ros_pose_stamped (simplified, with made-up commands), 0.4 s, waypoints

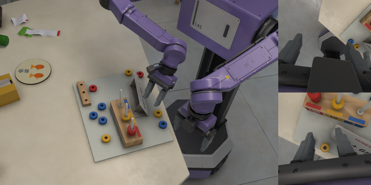R 447 -3 133, 50 2 -86, 4 -100 0, 45. L 549 239 265, 0 0 -100, 0 -100 0, 94. Base. Camera 1068 460 1098, -49 -41 -77, -70 71 6
right_pose: {position: {x: 0.4473, y: -0.0027, z: 0.1330}, orientation: {x: -0.965, y: -0.019, z: -0.260, w: 0.007}}
right_gripper: {position: 0.0454}
left_pose: {position: {x: 0.5487, y: 0.2393, z: 0.2646}, orientation: {x: -1.000, y: 0.000, z: -0.001, w: 0.000}}
left_gripper: {position: 0.0940}
base: {forward: 0.0000, left: 0.0000, turn_left: 0.000}

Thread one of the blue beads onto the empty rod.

right_pose: {position: {x: 0.4414, y: 0.0626, z: 0.0841}, orientation: {x: -0.963, y: -0.074, z: -0.259, w: 0.019}}
left_pose: {position: {x: 0.5493, y: 0.2398, z: 0.2648}, orientation: {x: -1.000, y: 0.000, z: -0.001, w: 0.000}}
base: {forward: -0.0001, left: 0.0000, turn_left: 0.000}
